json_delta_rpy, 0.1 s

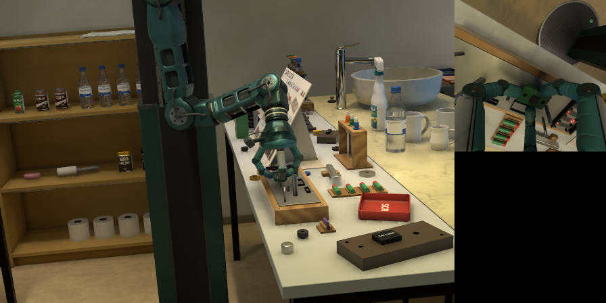R 248 262 882, -1 0 -100, -100 3 1, 34, tips 0 -24 134, 23 13 136, -23 13 136. Base. Camera 1736 48 1373, -96 5 -26, 7 100 -7

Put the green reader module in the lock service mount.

{"arm": {"grip": 0.13}}
